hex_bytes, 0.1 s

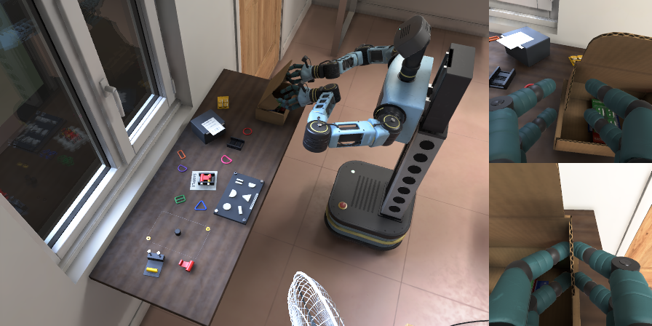R 174 1305 1530, -87 37 32, 34 -1 94, 0, tips 19 -6 130, 19 8 131, -19 9 130, -19 -4 129. L 144 1268 1331, -86 40 32, 29 -14 95, 29, tips 19 23 131, 19 -23 131, -19 -23 131, -19 23 131. Base. Camera 1439, -2 79 61, 100 2 0

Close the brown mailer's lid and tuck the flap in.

800800800800800800FFF80080080080080080080080080080080080084A83E77484F7BD63CBC8800800800800800800800800800800800800800800800
